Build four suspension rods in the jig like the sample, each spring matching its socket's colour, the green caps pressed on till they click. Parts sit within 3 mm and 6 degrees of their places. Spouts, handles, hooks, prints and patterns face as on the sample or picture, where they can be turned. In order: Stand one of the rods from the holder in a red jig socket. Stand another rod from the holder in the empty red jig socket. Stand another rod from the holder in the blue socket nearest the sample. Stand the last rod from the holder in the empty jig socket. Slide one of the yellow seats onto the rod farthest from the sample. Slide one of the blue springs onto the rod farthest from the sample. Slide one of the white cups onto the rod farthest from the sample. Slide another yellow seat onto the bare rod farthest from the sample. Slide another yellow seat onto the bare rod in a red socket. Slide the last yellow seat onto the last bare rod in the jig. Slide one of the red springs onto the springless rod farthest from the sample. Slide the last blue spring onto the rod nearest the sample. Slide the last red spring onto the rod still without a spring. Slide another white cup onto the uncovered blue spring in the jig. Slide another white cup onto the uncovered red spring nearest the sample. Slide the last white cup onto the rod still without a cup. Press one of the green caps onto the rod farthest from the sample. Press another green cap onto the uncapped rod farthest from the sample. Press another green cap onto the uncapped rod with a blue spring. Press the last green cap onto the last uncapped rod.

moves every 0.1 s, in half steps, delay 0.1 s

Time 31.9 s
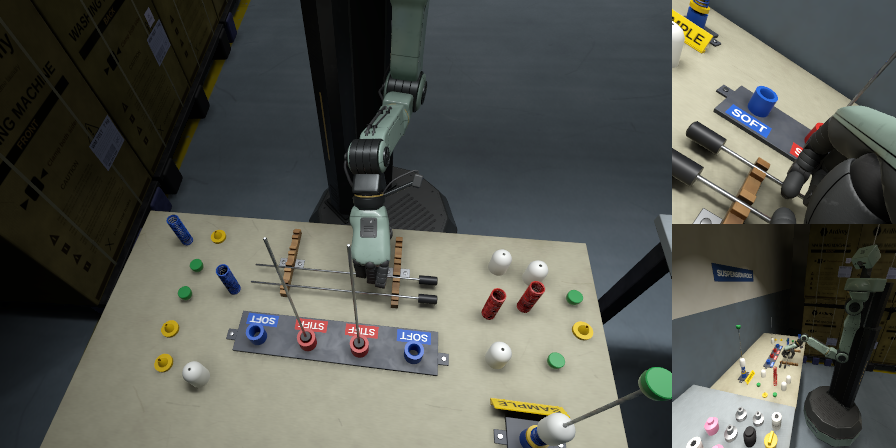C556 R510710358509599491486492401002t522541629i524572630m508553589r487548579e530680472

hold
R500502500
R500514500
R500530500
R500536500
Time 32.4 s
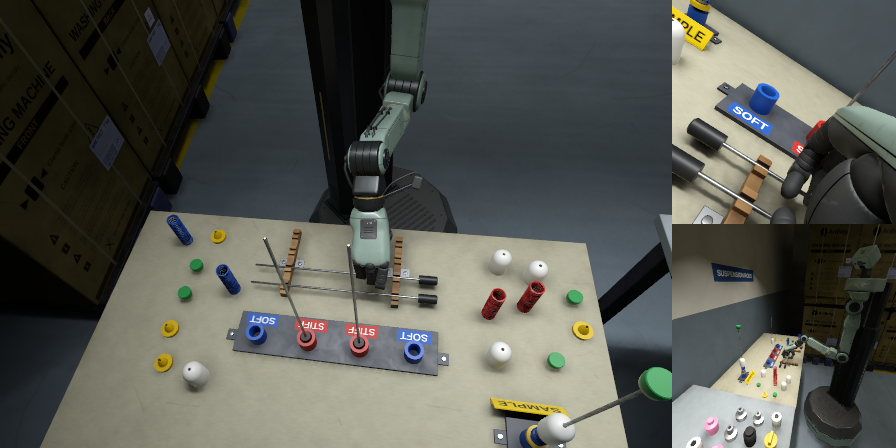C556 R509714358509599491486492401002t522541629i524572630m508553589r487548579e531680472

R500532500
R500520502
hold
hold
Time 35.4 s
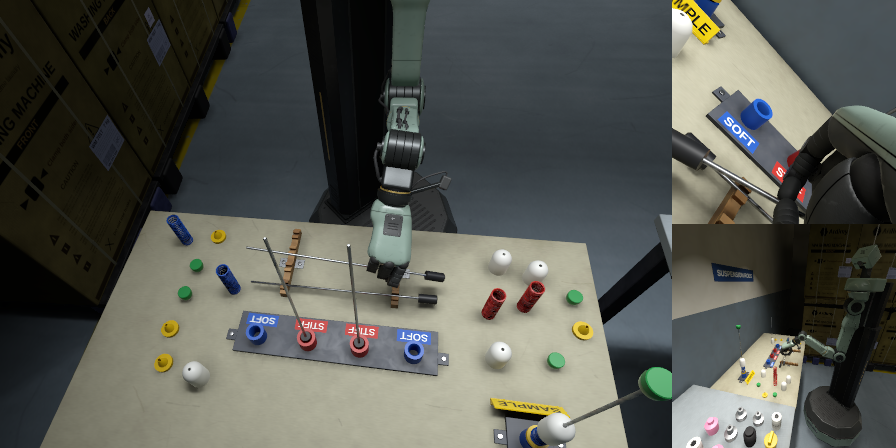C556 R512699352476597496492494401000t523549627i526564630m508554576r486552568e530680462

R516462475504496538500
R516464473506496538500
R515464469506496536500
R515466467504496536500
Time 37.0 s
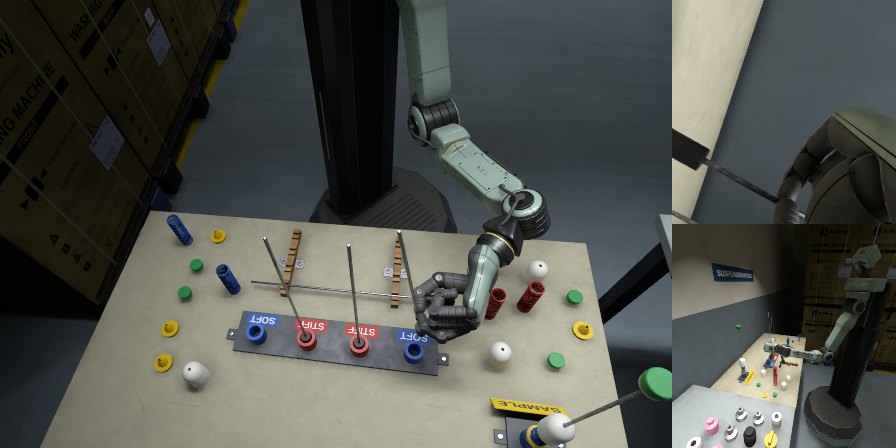C556 R520675317402518489512500401000t523549627i526564630m508554576r486552568e543672433

R503514483498496510500
hold
R498502500500498500500
hold
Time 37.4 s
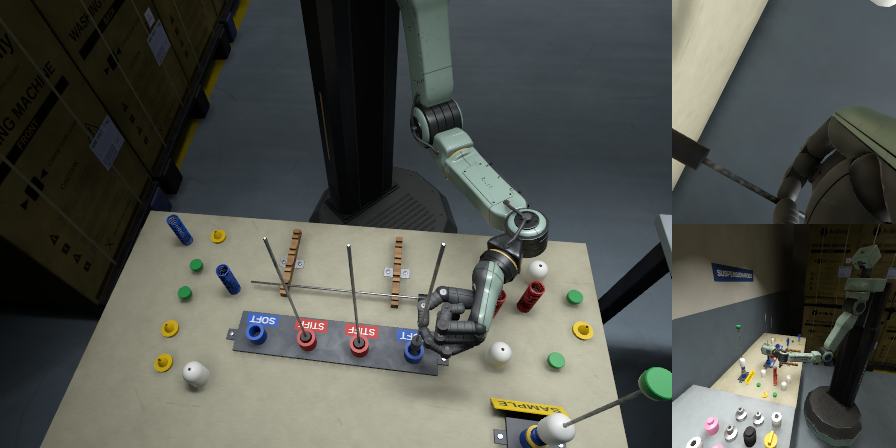C556 R521676313402511486514500401000t523549627i526564630m508554576r486552568e544672432

hold
R500508502494500501500
R501518506490500502500
R501524506
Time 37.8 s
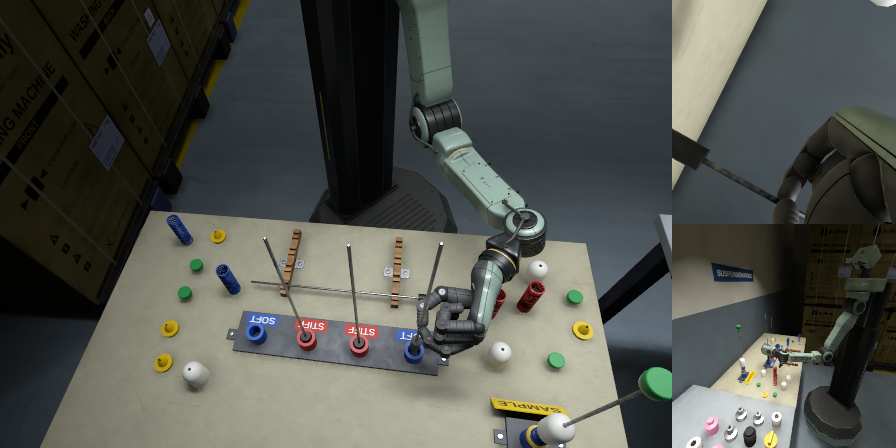C556 R521678314402510486514497401000t523549627i526564630m508554576r486552568e543672433

R500524502498500500500
R500528500
R500530498
R500530500
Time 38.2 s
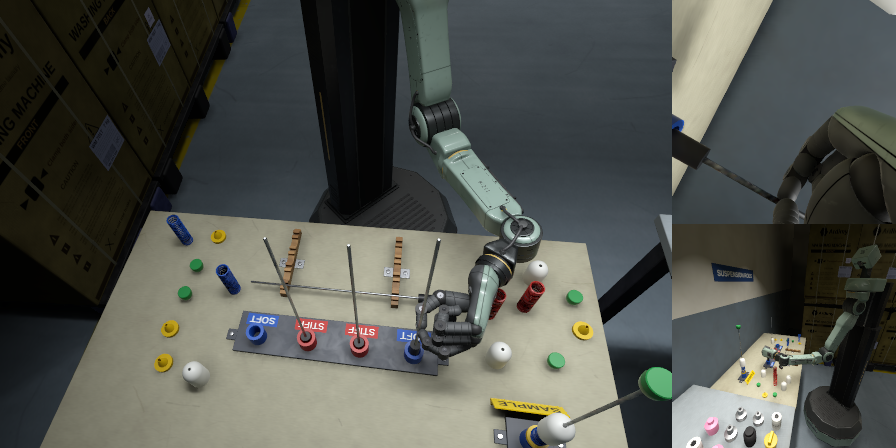C556 R521683314401509486514495401000t523549627i526564630m508554576r486552568e543672434

R500526500
R500516500
hold
hold
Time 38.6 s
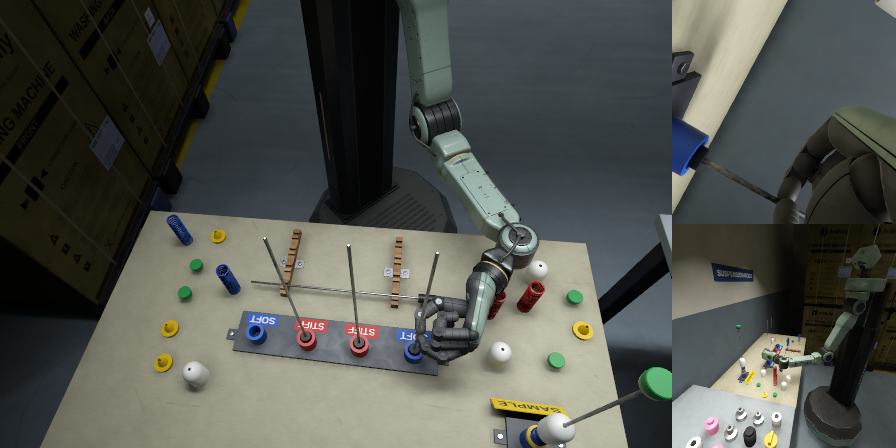C556 R521689314402509485514495401000t523549627i526564630m508554576r486552568e543672433

hold
R500500500500502500500t502508495i501492495
Rt500500499i500499500
R500500500500504500500t500499500i500501500
R500500500500504500500
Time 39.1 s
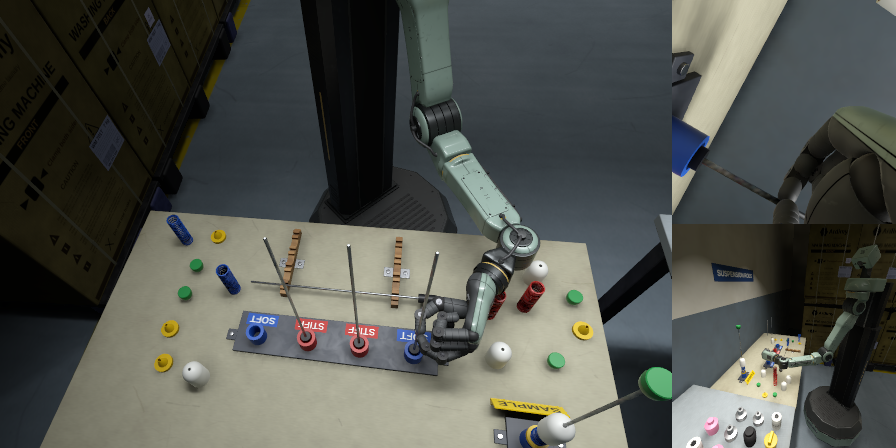C556 R521689314401509487512495401000t522547627i525565630m508554576r486552568e544672432

R500500500500504500500t500499500i500502500
R500500500500504500500t500498500
R500500500500504500500t500495500i500505500m500500501r500500501
R504500499t500495500i499505500m500499506r500498505
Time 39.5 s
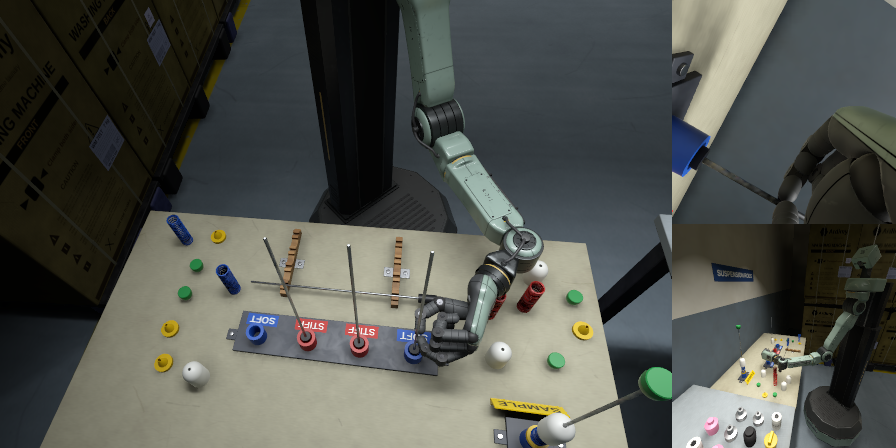C556 R521689314401509490509495401000t522545628i525567630m508554576r486552568e545671430

R523500503500502500500t500496501i499504501m500498509r500497508
R542498508i499502501m500498509r500497508
R540500512501500496500m500500507r500499506
R527502516502500488500
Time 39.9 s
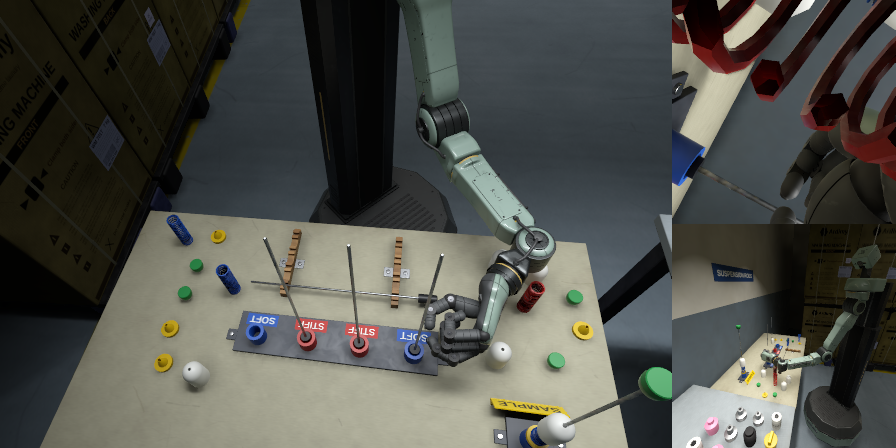C556 R528689316401511491509495400002t522541628i524572631m508552587r487549577e547670430

R512502522503502477500r500500502
R499504531502504471500m500500501
R491504536503504467500
R489504536503504465500
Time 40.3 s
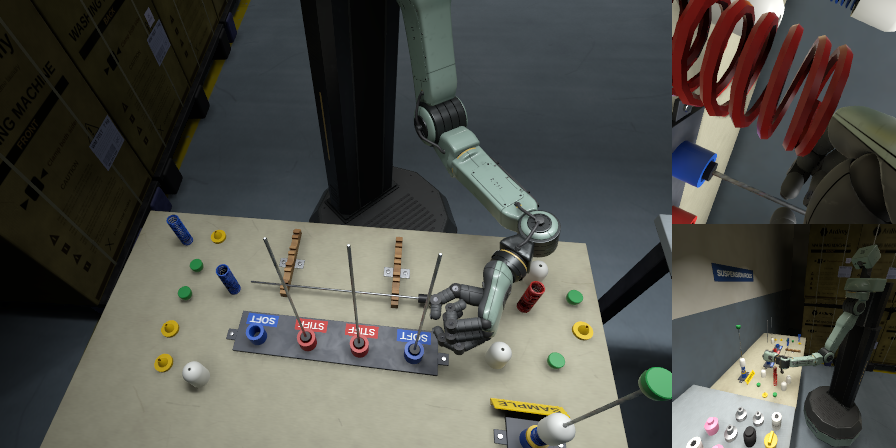C556 R529690321404528493506496400002t522541628i524572631m508552589r487549579e546672433

R487506534503502465500m500500501
R483508535503504465500
R479508534503504465500
R477510532503504465500
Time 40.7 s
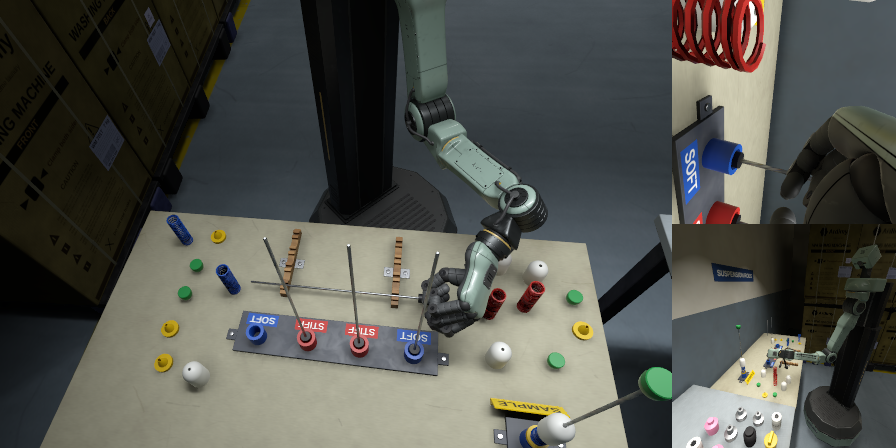C556 R525693330417556496503497400002t522541629i524572631m508552590r487549579e540676442

R475512534501504465500
R473512533500504464500
R468514531500506464500
R466516530501506465500
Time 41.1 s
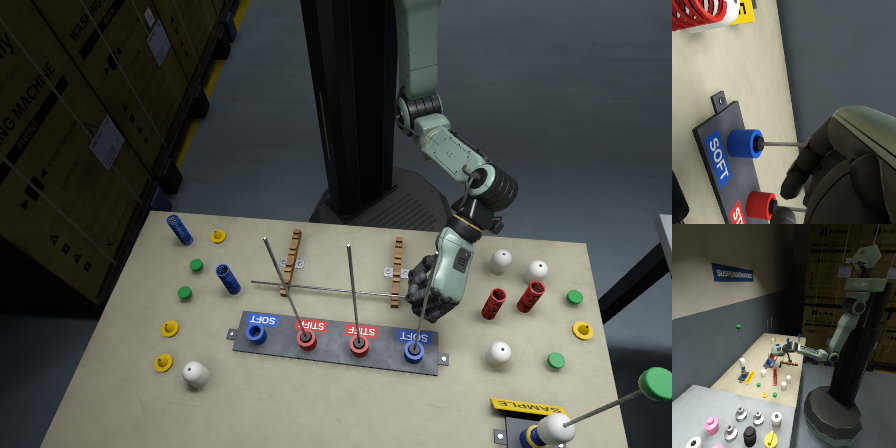C556 R520697338436577498499497400002t522541629i524572631m508552590r487549579e535678448

R466518526501504465500
R467516521501504465500
R469514519501506465500
R470512517499506466500
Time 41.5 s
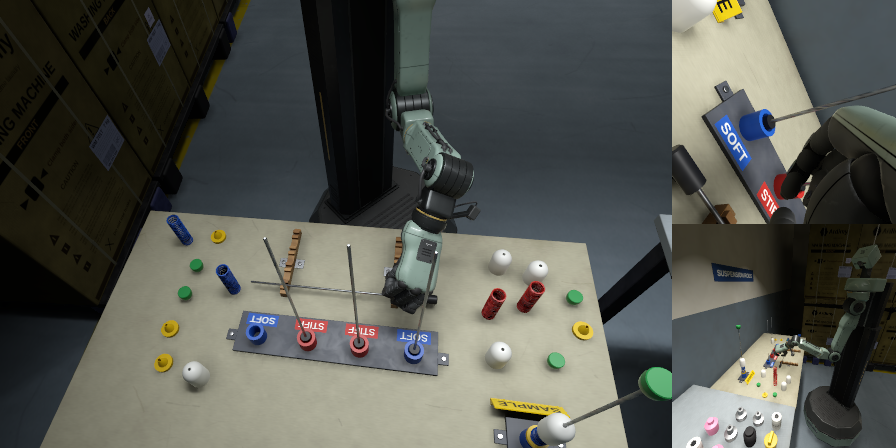C556 R514702343459591501495498400002t522541629i524572631m508552590r487549579e531679453

R474510514499506466500
R478508512499506466500
R481510509499506466500
R483510509497506466500
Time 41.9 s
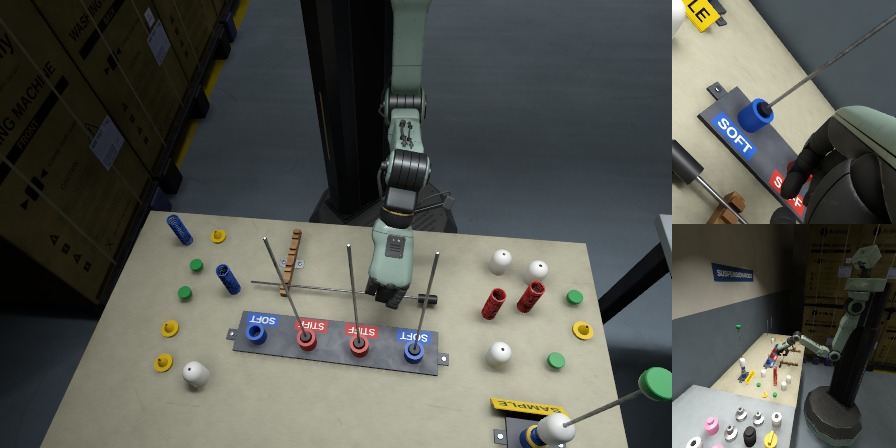C556 R510704345481598501491499400002t522541629i524572631m508552590r487549579e528679454

R485514506497506466500
R489518506497504468500
R492520503499504478500
R494522503498504486500
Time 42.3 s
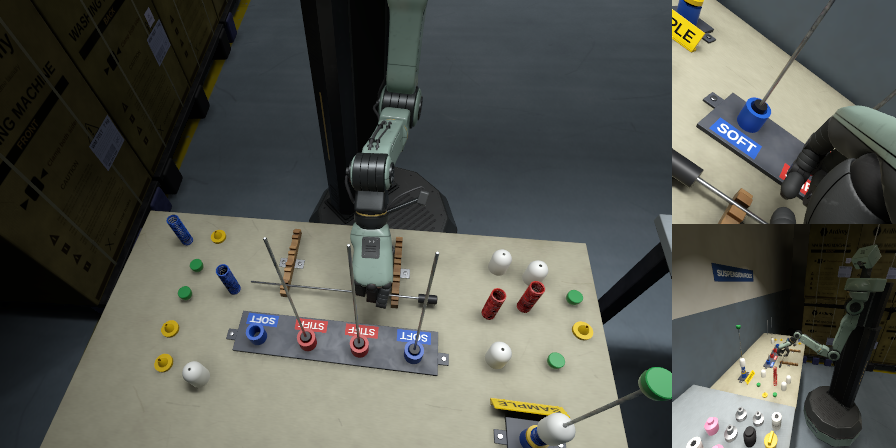C556 R508708347507600499486500401002t522541629i524572631m508552590r487549579e526679456

R496516501
hold
R500498500500500500500
hold
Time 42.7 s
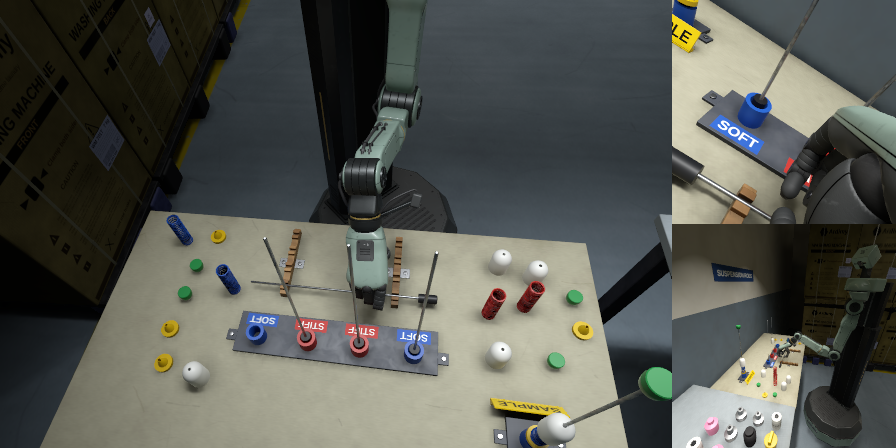C556 R508710347510599498485500401002t522541629i524572631m508552590r487549579e526679457

hold
R502518498
R502536498
R500538500
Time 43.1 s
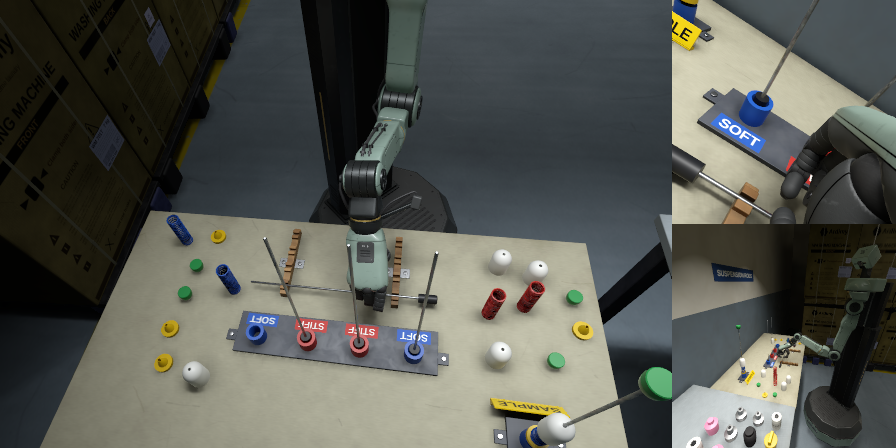C556 R508714346511599498486500401002t522541629i524572631m508552590r487549579e526679457

R500530500
R500516502
R500506502
hold
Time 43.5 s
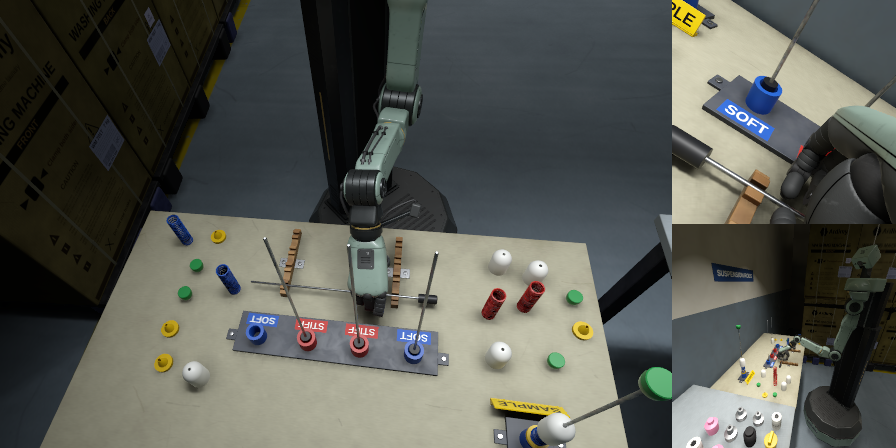C556 R508718347511599498485500401002t522541629i524572631m508552590r487549579e526679459

hold
Rt500502500i500498500
Rt500505500i500495500
hold
Rt500504500i501495500
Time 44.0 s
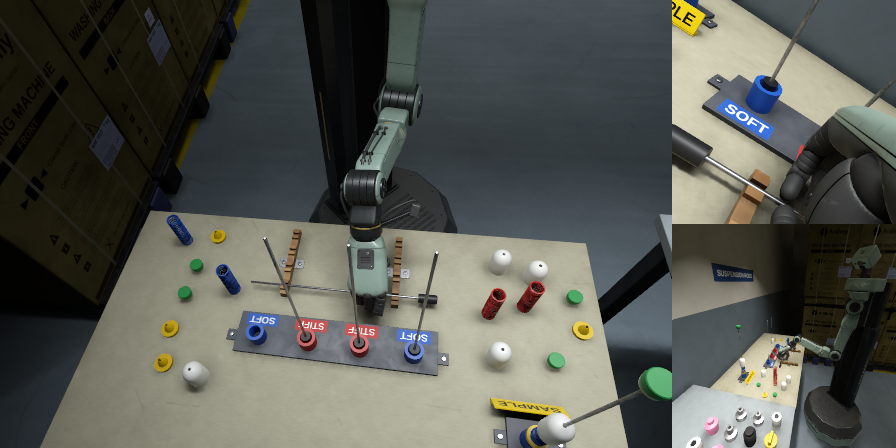C556 R508718347510599498485500401000t522545629i524568631m508552590r487549579e526679459

Rt500503500i501495500
Rt500499500i500499500
Rt501505497i501494496m500500498r500500499
Rt502513492i503488491m500499496r500500496
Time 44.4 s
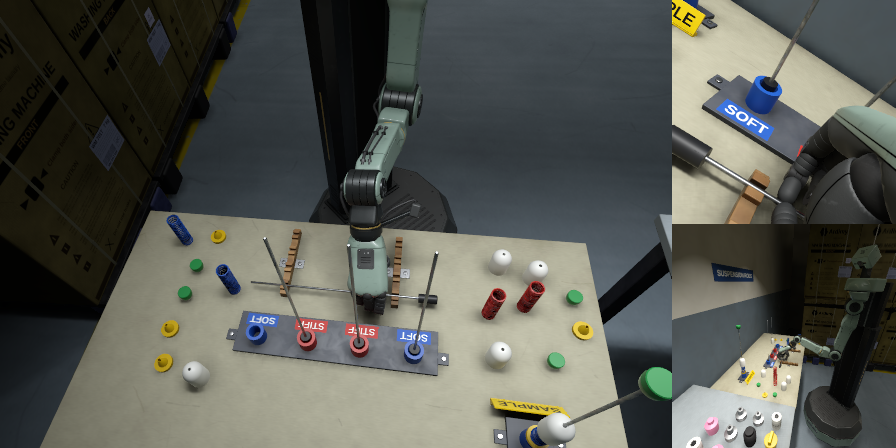C556 R508718347510599498485500401000t522545629i525566631m508552590r487549579e526679459

Rt503518489i504484489
Rt502516491i503486492m500500496r500500496
Rt502515492m500500496r500500497
Rm500500496r500500497
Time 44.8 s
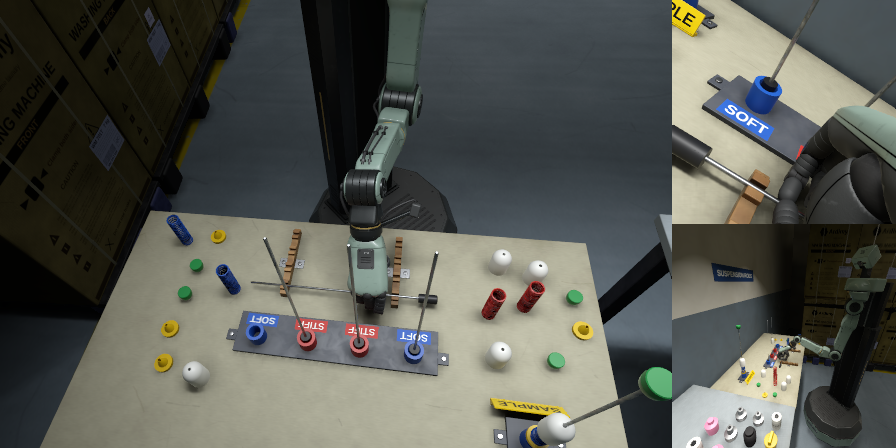C556 R508718347510599498485500401000t523548627i525564630m508552584r487549574e526679459

Rm500500496r500501497
R500498500
R500480500m500500497r500501497
R500460498500498502500
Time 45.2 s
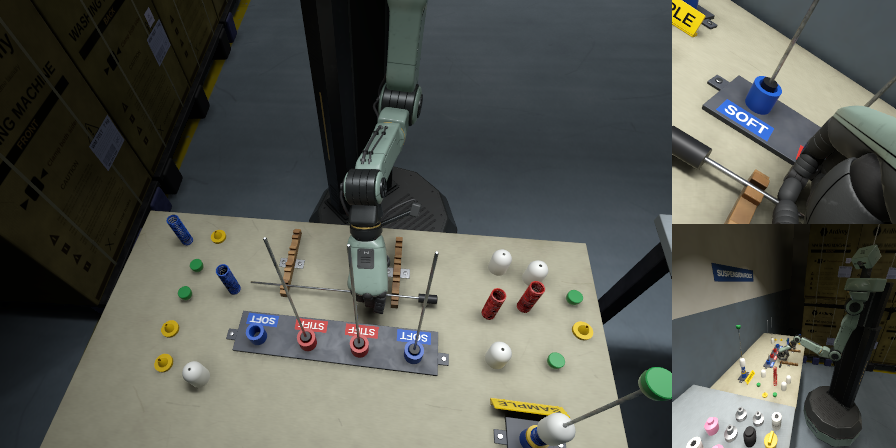C556 R508716347510599498485500401000t523548628i525564630m509552580r487550571e526679458

R495454497501494508500m500501498r500501498
R489456496502490514500
R481458493503486522500
R474460492502482528500
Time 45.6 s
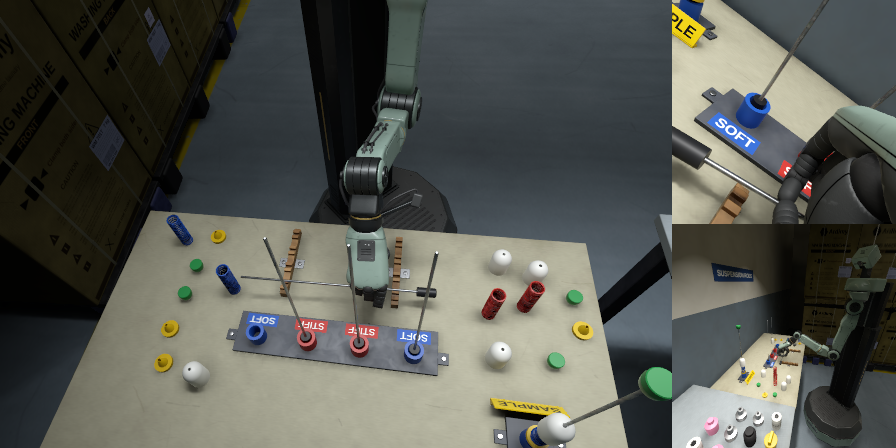C556 R506707346502600499491500400000t523548628i525564630m509553578r487551569e525679455

R472462490501480530500
R470464491501480530500
R469464493501480530500
R467466493498480529500m500501499r500501499
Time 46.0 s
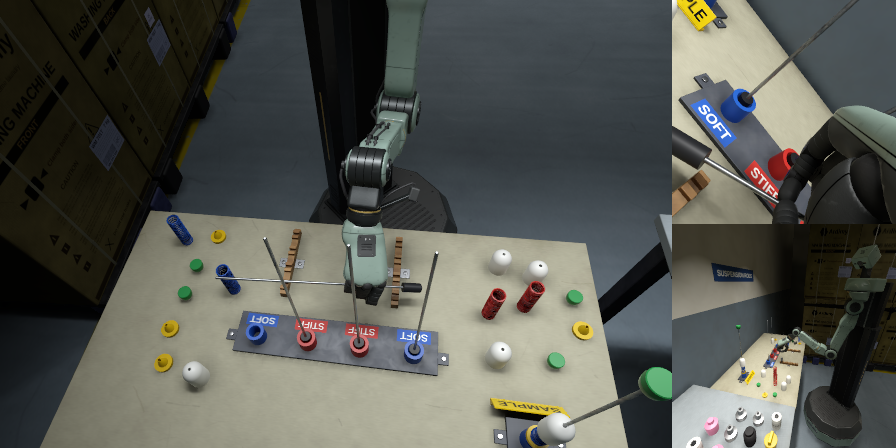C556 R497698344476597498508500400000t523548628i525564630m509553578r487551569e524678449

R463466494496480529500
R459466496494480529500
R457468497492478530500
R453468497492478530500
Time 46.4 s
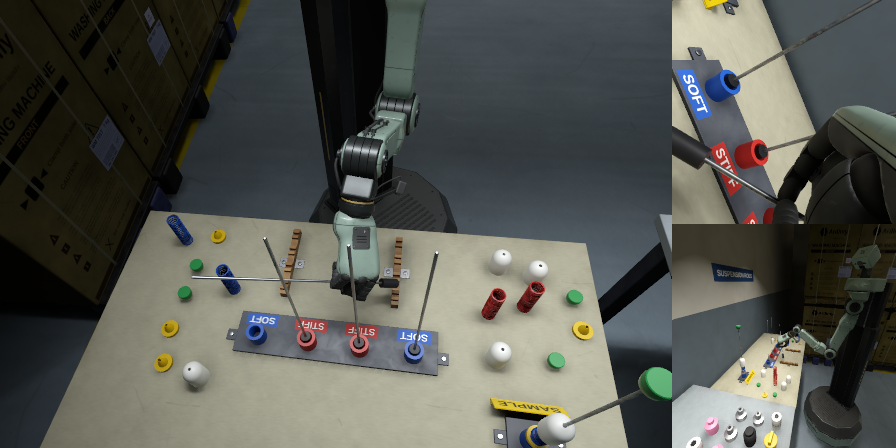C556 R487690342456589489525500403000t523548628i525564630m509554577r486552568e523678449

R445468498492480530500
R437470498490480528500
R431470499490478526500
R425470498488478526500
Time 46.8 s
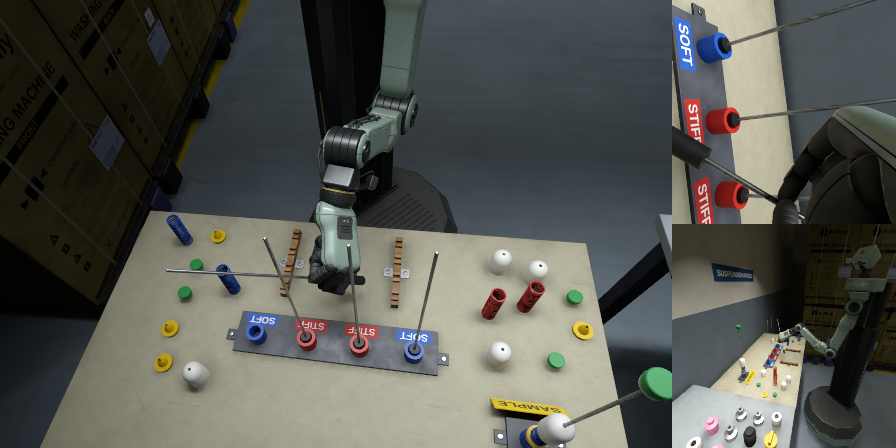C556 R473683341441577474541500409000t523548628i525564630m509554577r486552568e521678450

R420472496486480528500
R420476494486480528500
R425480489484482527500
R433484484482484527500
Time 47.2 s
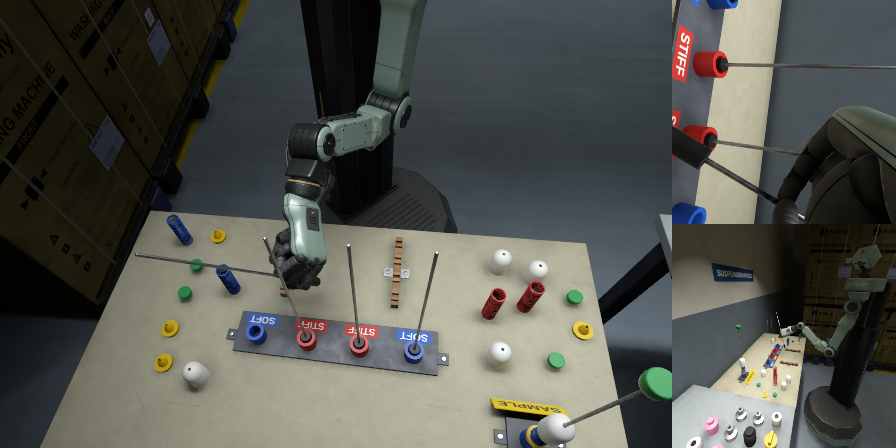C556 R455677338432559457554500416000t523548628i525564630m509554577r487552568e517677451

R446488478480486529500
R458490474480486529500
R467496471478488528500
R475500468478488528500
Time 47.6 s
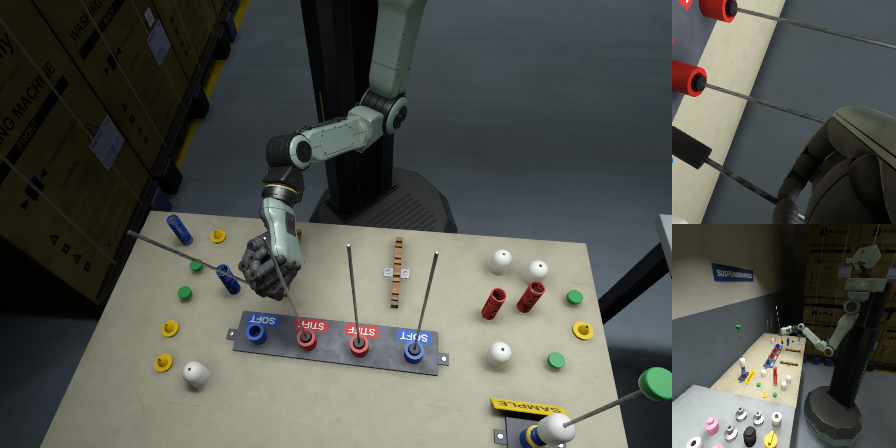C556 R444673332427536442563500422000t523548628i525564630m509554577r486552568e515677451

R481506469478490526500
R485510470479492523500
R492518477485494519500
R496522485490496514500
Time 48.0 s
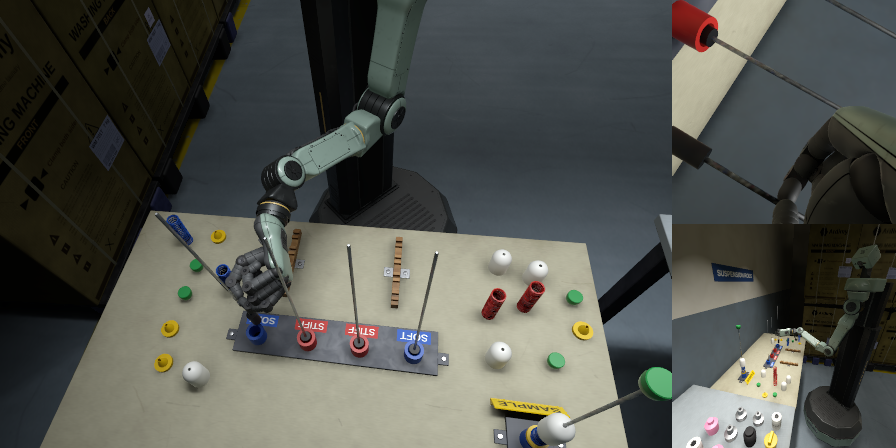C556 R440675325427514433567500426000t523548628i525564630m509554577r486552568e514677451

R499516492495498507500
hold
hold
hold
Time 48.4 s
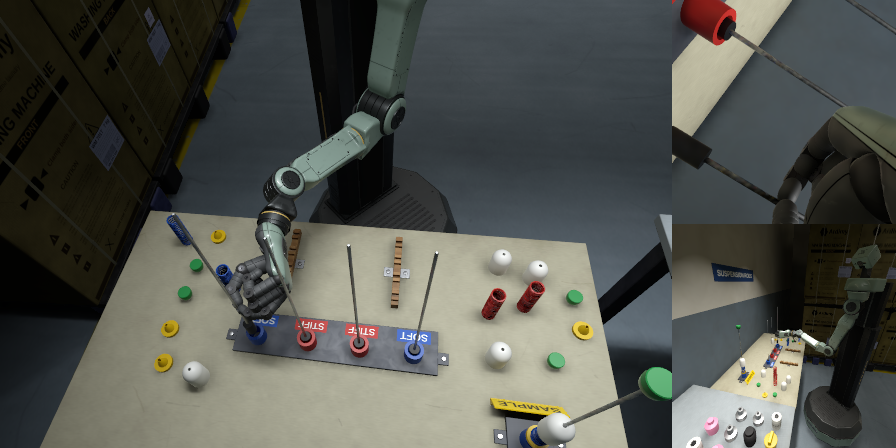C556 R440677324427510433568501427000t523548628i525564630m509554577r486552568e514677451

hold
R501510504498500498500
R499522506
R499526504
R500524502
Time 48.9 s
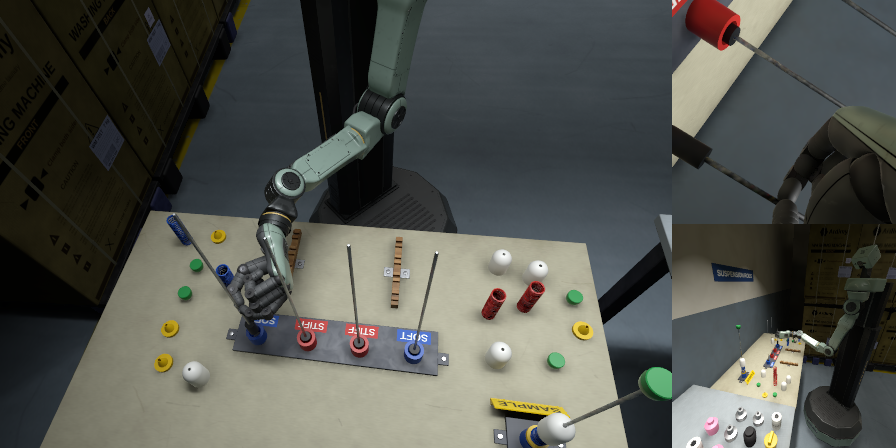C556 R440680325427510432568499427000t523548628i525564630m509554577r487552568e515677452

R500528500
R500530500
R500528500t503516490i503485490
R500526500
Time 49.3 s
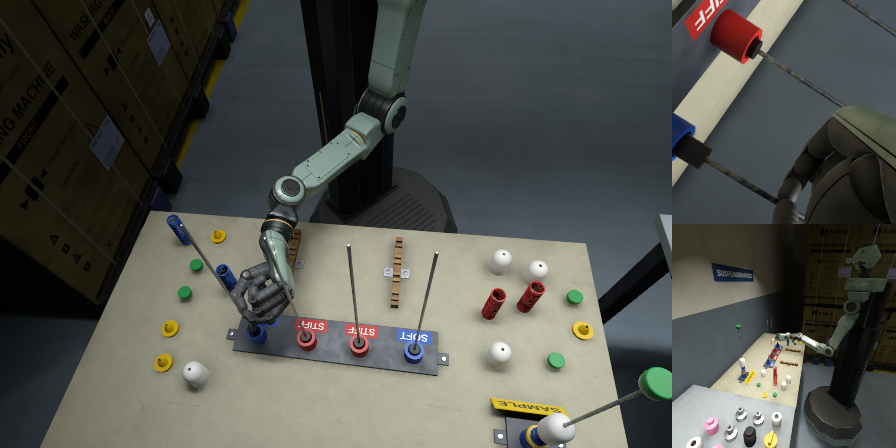C556 R440686325427510432568499427000t523548628i525564630m509554577r487552568e515677452

R500516500
hold
hold
Rt501509495i501492495
R500500500500502500500t499500500i500499500
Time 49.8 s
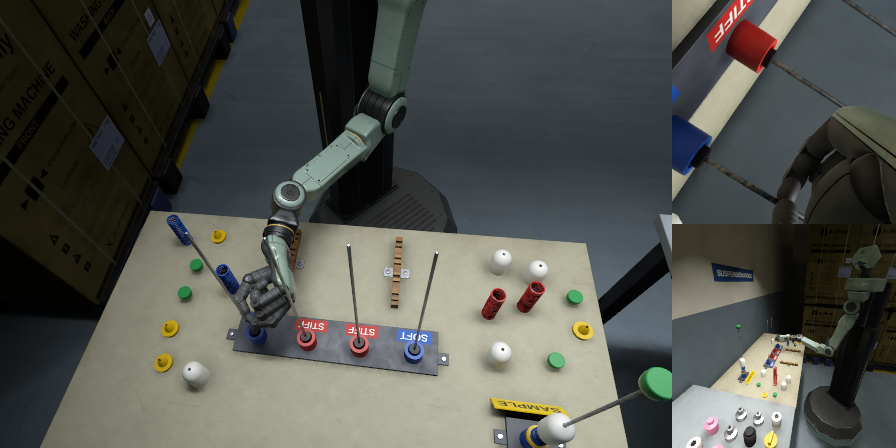C556 R440689325427510432568499427000t523548628i526564630m509554577r487552568e515677452

R502500500500504500500t500499500i500501500
R502500500500504500500
R502500500500504500500t500499500i500501500
R500500500500504500500t500498500i500502500
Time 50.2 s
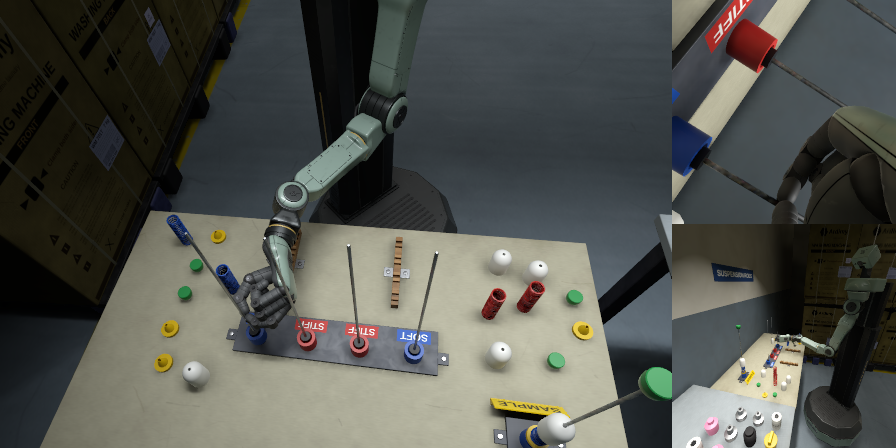C556 R440689325425510434566499425000t523546628i526565630m509554577r487552568e516678452

Rt501495500i500505500m500500501r500500501
R504500501500502500500t500491500i499509500m500499506r500498505
R519498515t500489501i498511500m500498509r500499506
R529498530500502500500t499488502i498512500m499499509r500499506
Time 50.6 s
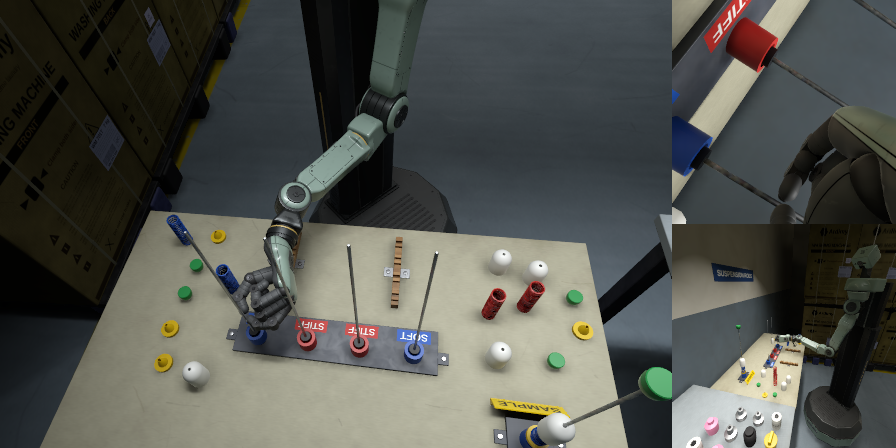C556 R441689325424510436564499423004t523540628i525572630m509553581r487550571e517678454

R522498537502502498500t500489501i498511500m499500506r500499506
R504496538503504495500t499490500i498510500r500498505
R477494546508510489500t500495499i499506500m500500502r500499504
R456494555514514484500
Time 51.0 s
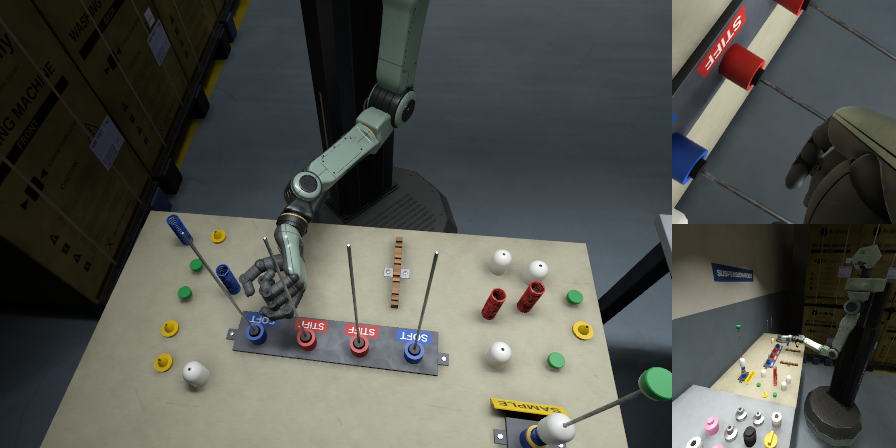C556 R444689334423514438562499422024t522526629i522586630m508552588r487549578e522679460

R442492558515518479500
R438494554514520475500
R438496546514522475500
R441498540514524475500
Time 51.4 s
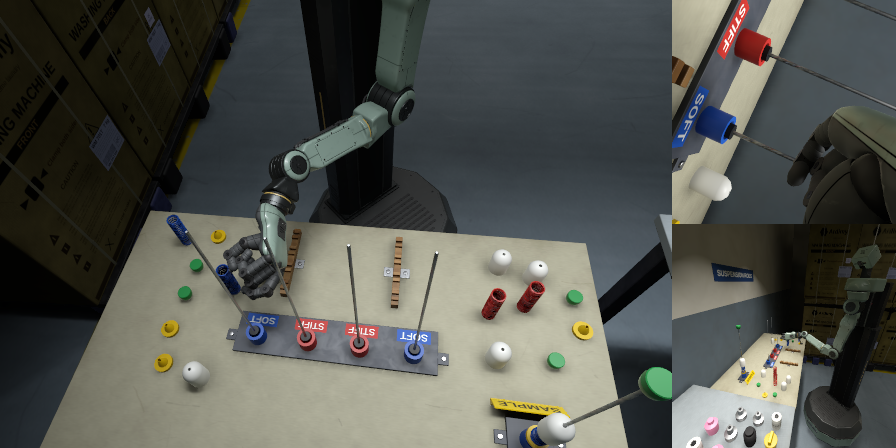C556 R432688345419531450553499415025t522525629i522587630m508552589r487549580e520679460

R444500529514526474500
R449504520512526474500
R454506513510526474500
R457508507508526474500
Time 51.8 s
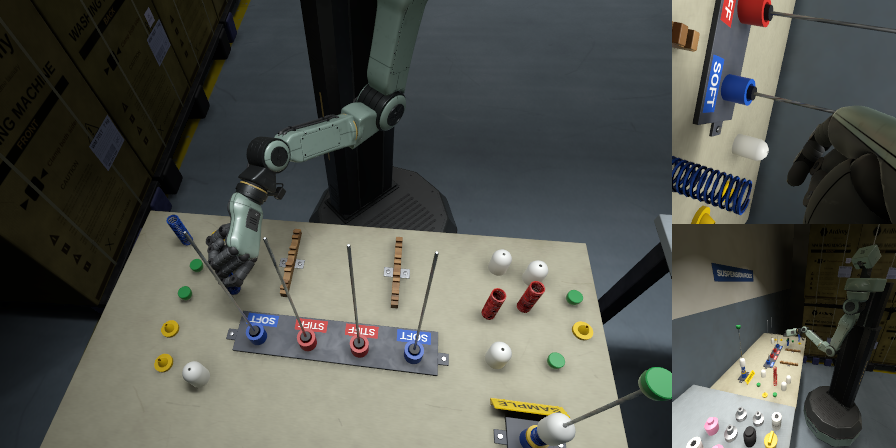C556 R420689353420551469536499407025t522525629i522587630m508552589r487549580e513678455

R460508500506526477500
R463510494504528477500
R466512489504528475500
R468512489502526475500
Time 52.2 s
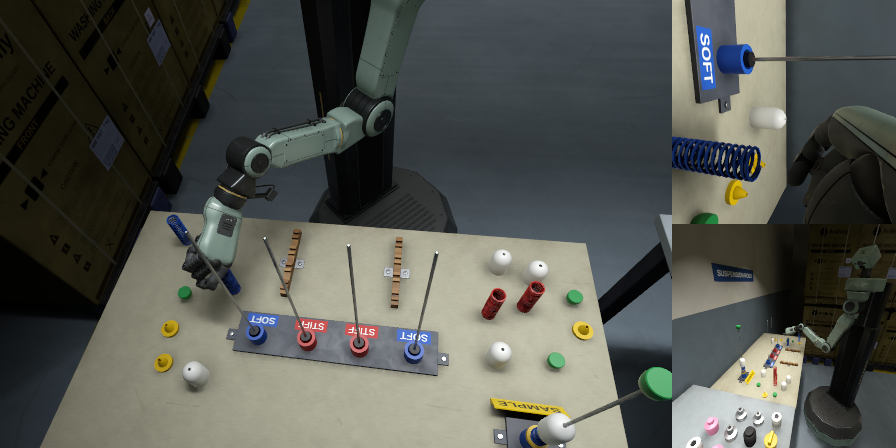C556 R410693354428569490513499401025t522525629i522587630m508552589r487549580e503673445

R470512487500526476500
R471514484500528476500
R473514482498528476500
R473512484497528478500
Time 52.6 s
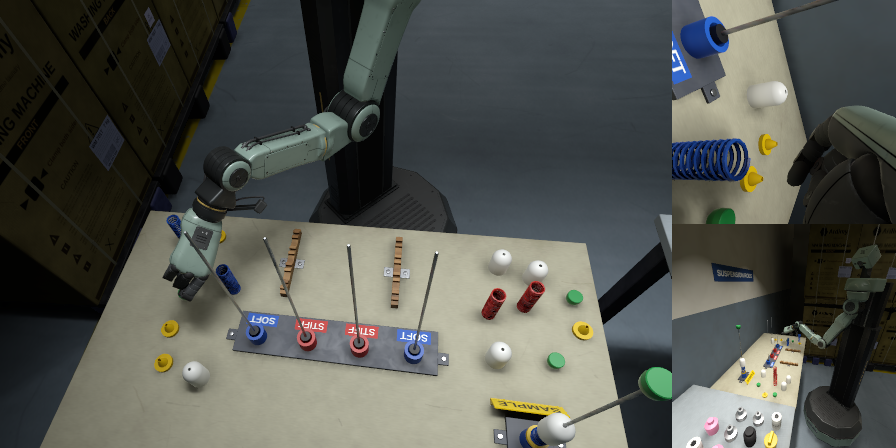C556 R403696352442582505491499400025t522525629i522587630m508552589r487549580e494667436

R475512484497528478500
R477514481494526477500
R479512481492526477500
R479512483491528479500
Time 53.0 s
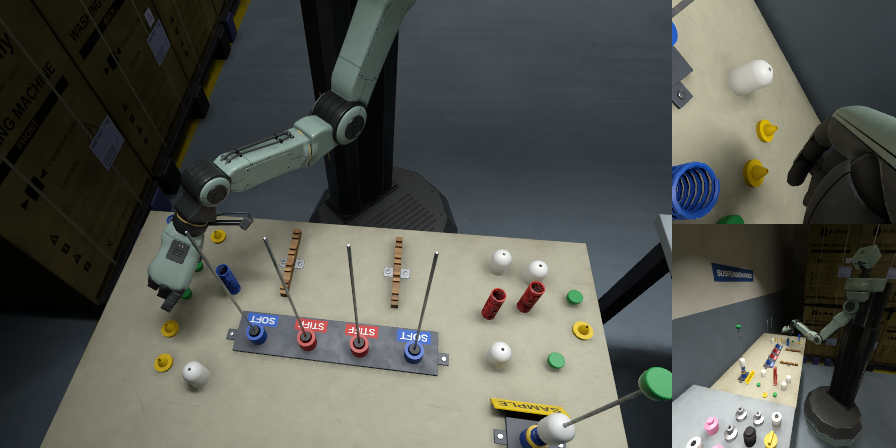C556 R398700348460591512470500405025t522525629i522587630m508552589r487549580e486661429

R479512485491528479500
R482510487491528479500
R482510487489528481500
R484510488487526482500
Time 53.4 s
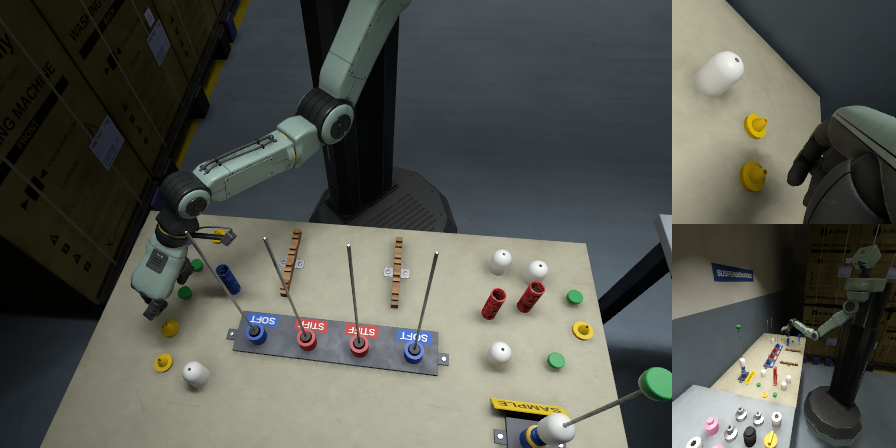C556 R395703345479597513450500414025t522525629i522587630m508552589r487549580e480654424

R486510490485526482500
R486508490485528482500
R489508492483528482500
R489506494481528485500
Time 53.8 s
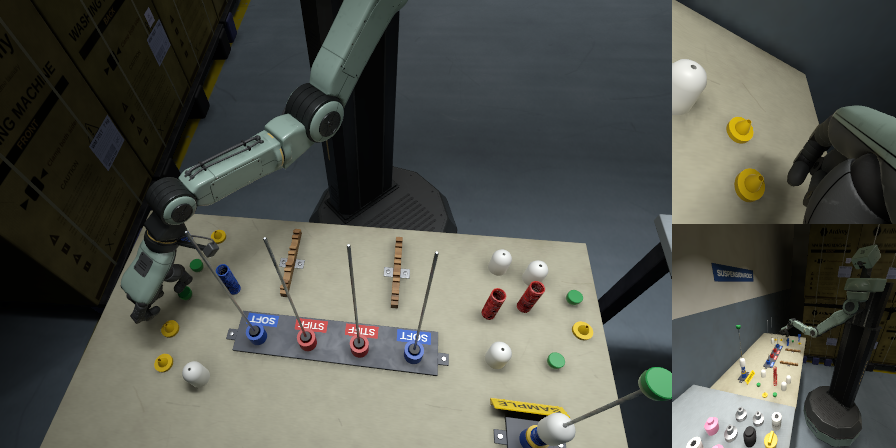C556 R393706342493600506434500424025t522525629i522587630m508552589r487549580e477651422

R491510497483528484500
R491508495482526487500
R491506495480526487500
R494506499480528487500
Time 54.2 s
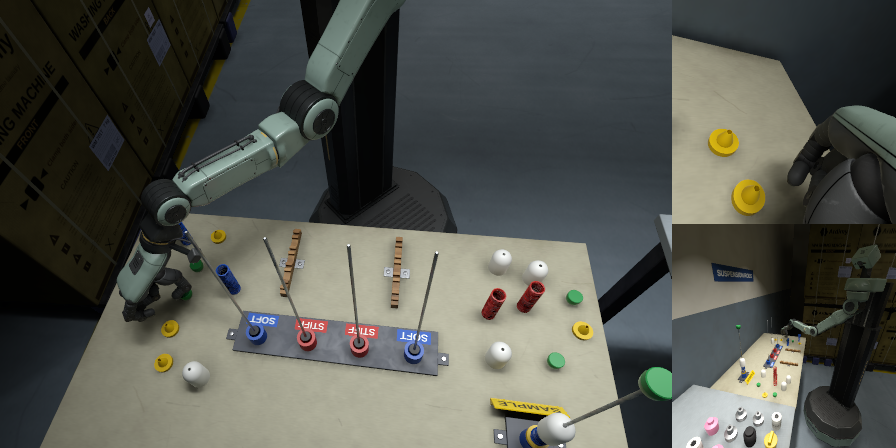C556 R391707340505600492420500440025t522525629i522587630m508552589r487549580e474649423

R494506499480528489500
R496508499478528489500
R496510499478528491500
R496510499479528493500
